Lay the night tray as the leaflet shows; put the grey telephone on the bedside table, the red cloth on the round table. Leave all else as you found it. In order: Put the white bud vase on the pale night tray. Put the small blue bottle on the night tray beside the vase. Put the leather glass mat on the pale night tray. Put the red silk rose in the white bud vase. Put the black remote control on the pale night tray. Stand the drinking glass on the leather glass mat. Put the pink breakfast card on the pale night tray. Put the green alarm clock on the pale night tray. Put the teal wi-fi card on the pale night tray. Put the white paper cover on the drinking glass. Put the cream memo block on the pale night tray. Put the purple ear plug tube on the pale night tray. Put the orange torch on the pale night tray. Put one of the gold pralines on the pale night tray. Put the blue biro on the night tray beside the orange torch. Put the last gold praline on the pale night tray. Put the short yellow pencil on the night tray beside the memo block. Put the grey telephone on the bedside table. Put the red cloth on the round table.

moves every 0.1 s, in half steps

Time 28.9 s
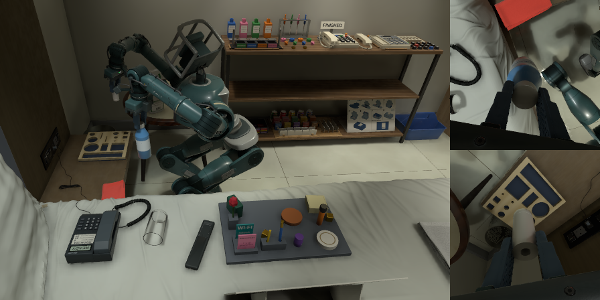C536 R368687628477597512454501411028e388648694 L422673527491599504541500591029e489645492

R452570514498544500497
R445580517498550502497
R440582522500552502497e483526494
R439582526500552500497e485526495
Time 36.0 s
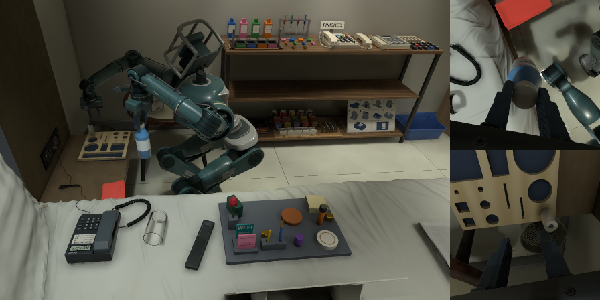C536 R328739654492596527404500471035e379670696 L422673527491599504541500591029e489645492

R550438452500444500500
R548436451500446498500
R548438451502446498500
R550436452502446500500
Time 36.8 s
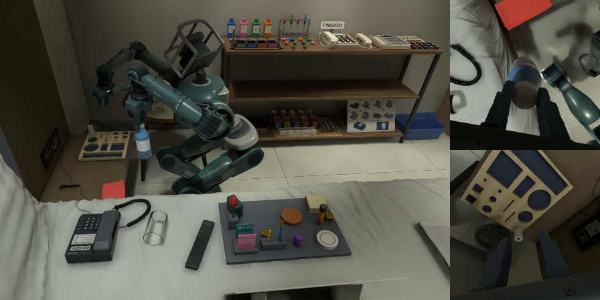C536 R350712633473595513457500410035e385658698 L422673527491599504541500591029e489645492

R552436450500446500500
R552438450502446500500
R550438450502446502500
R552436450500444502500
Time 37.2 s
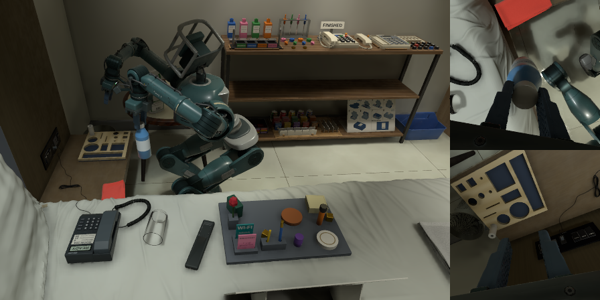C536 R361698622469595502496500400035e386653696 L422673527491599504541500591029e489645492

R552436450500444500500e510470484
R549442453500450500500
R544448458500456500500
R533462470500466500500
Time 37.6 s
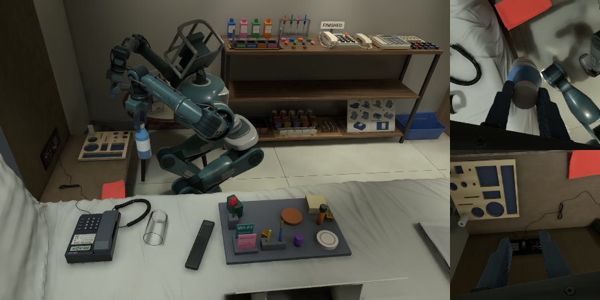C536 R371686613470595490533500406035e387647692 L422673527491599504541500591029e489645492

R521476480500478500500
R508488490500490500500
R503496497
hold
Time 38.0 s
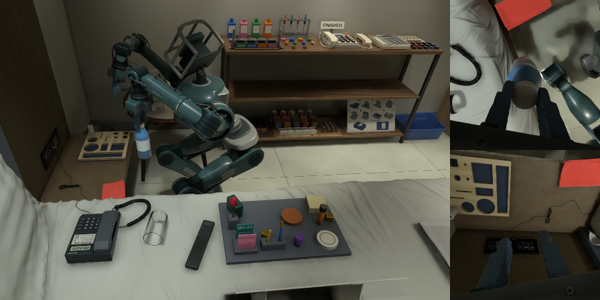C536 R374682610472595487543500410035e387646690 L422673527491599504541500591029e489645492

hold
B500500499
B501500492
B502500478
B504500462
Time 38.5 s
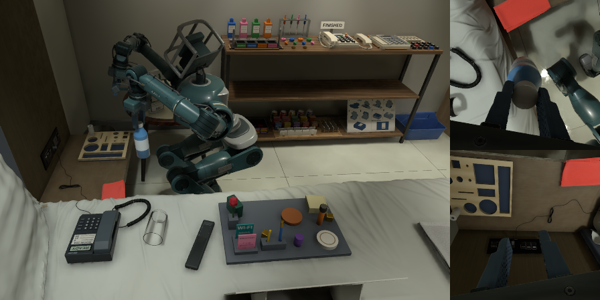C536 R374682613471595488540500408035e389646693 L419673528491599505544500590029e485645491

B506500448
B507500437
B508500431
B508500429
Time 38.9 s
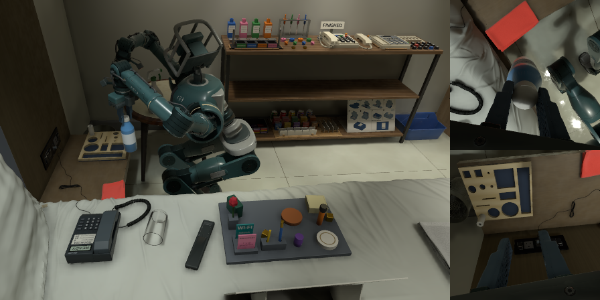C536 R372682631469595493523500403035e402646707 L403673540492599506559500581029e461645492

B508500429
B507500434
B506500444
B505500457
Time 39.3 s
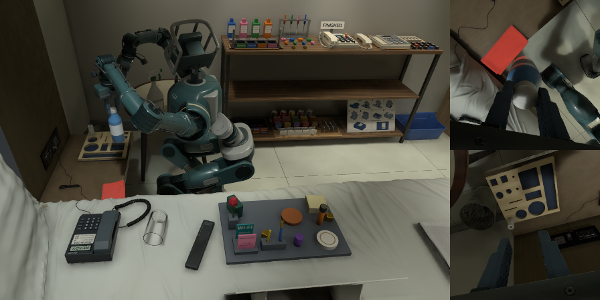C536 R374682649469595498506500400035e418646720 L388673554493599508572500569029e435645497

B503500472
B501500487
B501501491
B502501481
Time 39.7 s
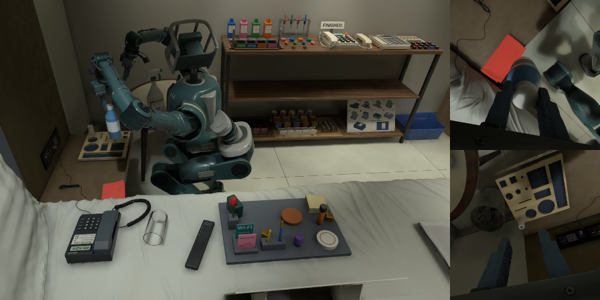C536 R376682656469595501499500400035e424646723 L383673561493599508577500564029e427645500

B503502464
B505503449
B506503438
B507503431
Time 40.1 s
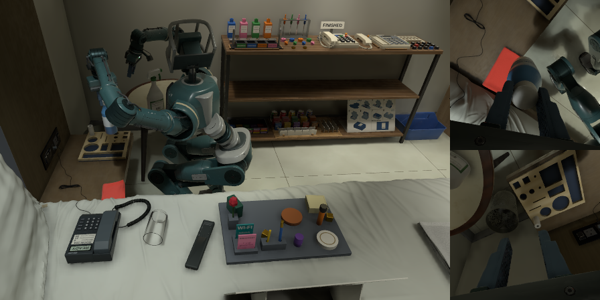C536 R381682669469595505484500401035e438646728 L374673573495599509585500552029e410645506

B507503428
B507504429
B506503434
B505503443
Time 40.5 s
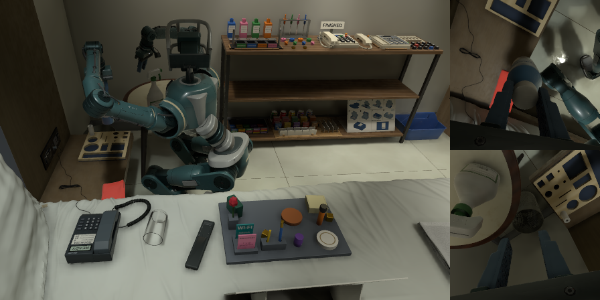C536 R392682686471595511464500407035e460646732 L365673594497599510594500533029e386645521

B504502454
B503502468
B502501484
hold
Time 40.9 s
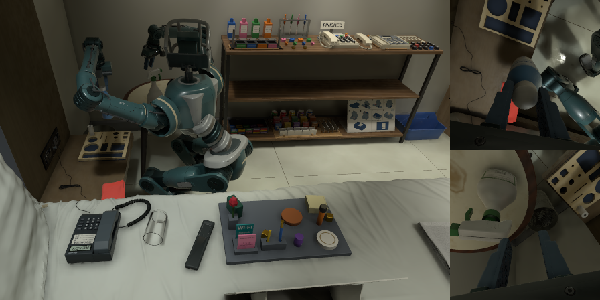C536 R399682693472595514455500411035e471646732 L363673605498599510597500523029e376645530

hold
hold
hold
L494506509500498500500
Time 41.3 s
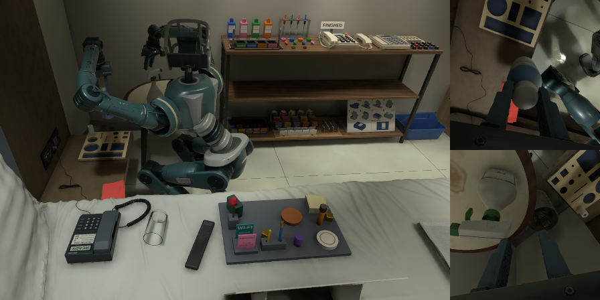C536 R399682693472595514455500411035e470646732 L363673604498599510597500524029e376645530

L484516517500494500500
L473532531500488500500
L462542541500484500500
L454552551500482500500
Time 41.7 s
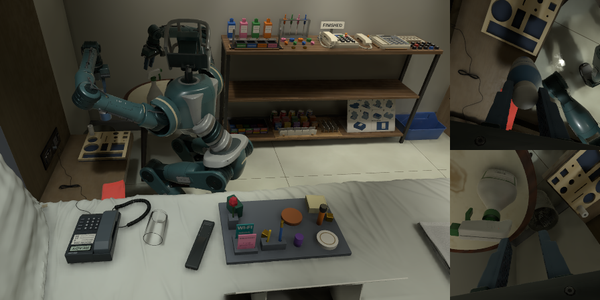C536 R399682693472595514455500411035e470646732 L356681612497599510595500533029e373646534

L449558556500480500500e477502548
L448560558500478500500
L448558560500478500500
L448560560500480500500
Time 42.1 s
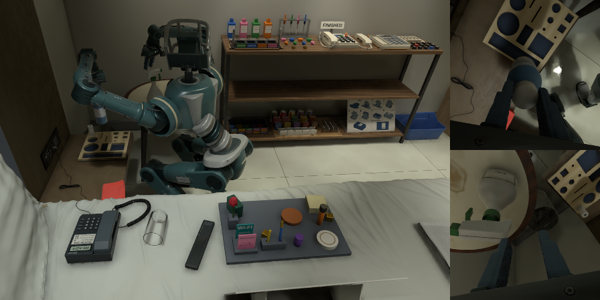C536 R399682693472595514455500411035e470646732 L345694624496600509588500547029e368647546

L448560558500480502500
L446560558502478502500e481514566
L446560560502478500500
L448558560500478500500
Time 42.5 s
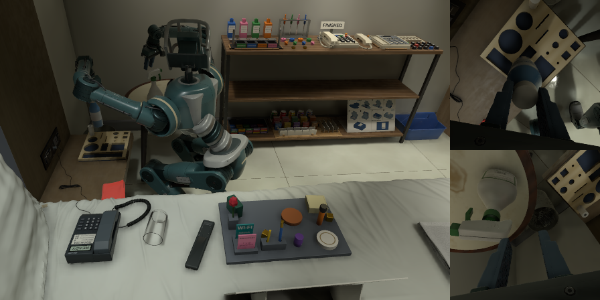C536 R399682693472595514455500411035e470646732 L333707637494599508580500560029e363651560

L448558560500478500500
L448558560500478502500
L448558558500480502500
L451554555502482500500e499538578
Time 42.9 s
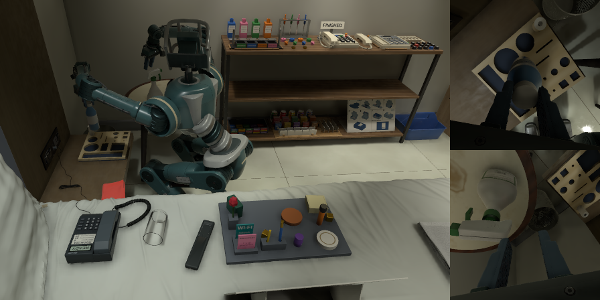C536 R399682693472595514455500411035e470646732 L322720649493600507570500572029e360660576

L457548548502482500500
L467534538500486502500
L478520524500492502500
L489508512500496500500
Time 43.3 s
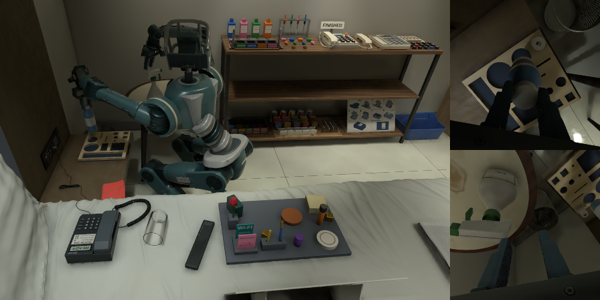C536 R399682693472595514455500411035e470646732 L316727656492599506563500577029e361667589

hold
hold
hold
hold
L496510499
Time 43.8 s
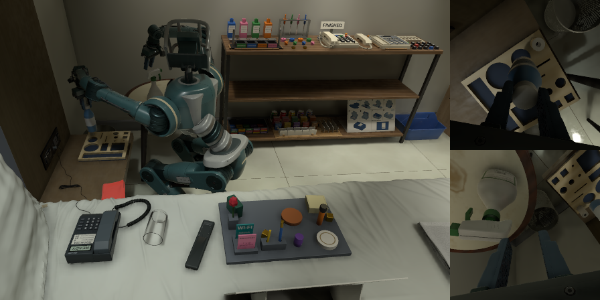C536 R399682693472595514455500411035e470646732 L316727656492599506563500578029e361667590

L492522498502500502500
L490540500
L490550500500500502500
L492552500
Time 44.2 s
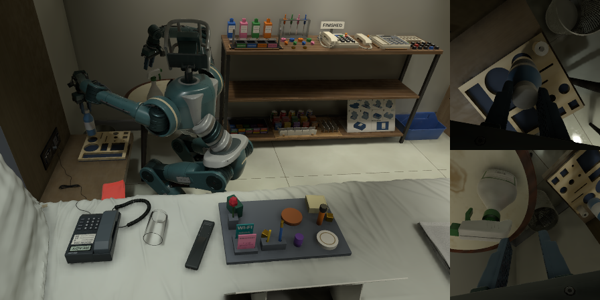C536 R399682693472595514455500411035e470646732 L314735656491599507563501578029e360672590

L496544499
L498530500
L500516500
L500506500
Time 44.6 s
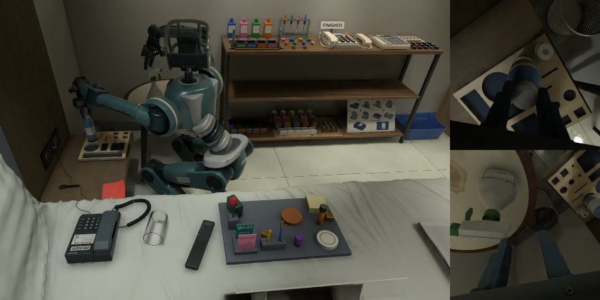C536 R399682693472595514455500411035e470646732 L313742656490599506563501578029e360676591

hold
hold
hold
hold
Le502492500
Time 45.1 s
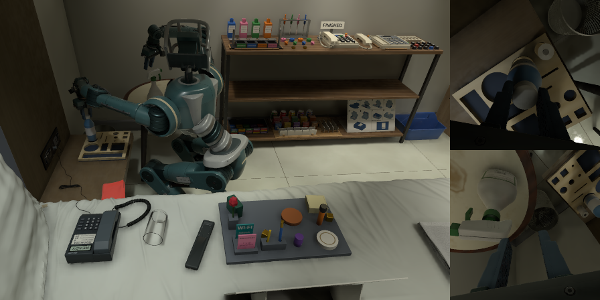C536 R399682693472595514455500411035e470646732 L313743656490599506563501578029e360676591

L500500498
L502504498
L500510500
L500512500
